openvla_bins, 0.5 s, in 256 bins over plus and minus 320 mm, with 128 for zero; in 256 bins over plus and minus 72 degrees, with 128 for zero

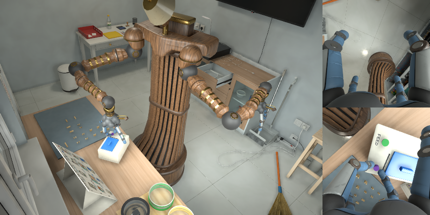R -355 185 1630, -5 78 62, -69 43 -58, 22, tips 0 -21 179, 142 0 161, 0 21 179, -143 0 161. L 684 87 1690, -6 78 62, 23 61 -75, 195, tips 0 110 179, 110 0 179, 0 -110 179, -110 0 179. Base. Camera 1279, 6 -79 -62

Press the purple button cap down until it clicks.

128 124 125 127 128 128 18 128 130 128 128 128 128 128 126 128 128 128 128 128 128 128 128 128 128 255 128 128 128 128 128 128 128 128 128 128 128 128 128 128 128
